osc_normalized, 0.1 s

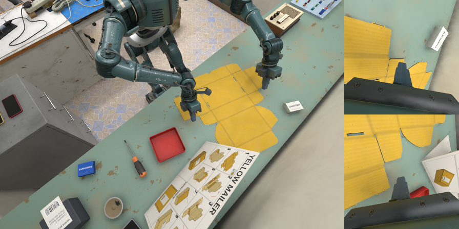R 591 -250 856, 44 -13 -89, 85 -27 46, 0. L 718 157 857, 44 -15 -88, 84 -26 47, 0. Base. Camera 744 -514 1576, -30 26 -92, 67 74 -2

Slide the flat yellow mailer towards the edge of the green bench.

[0.002, 0.015, -0.035, 0.000, 0.000, 0.000, 1.00, 0.004, 0.017, -0.034, 0.000, 0.000, 0.000, 0.99, 0.000, 0.000, 0.000]
